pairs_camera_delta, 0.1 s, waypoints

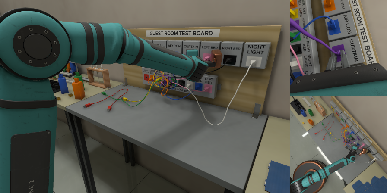R 225 -198 906, 14 -40 90, -6 -92 -40, 14. Camera 446, -5 -92 -39

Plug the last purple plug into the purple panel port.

position x=+6 y=-2 z=+6 rotation rx=+0.1 ry=-0.1 rz=+0.0 grip=-14
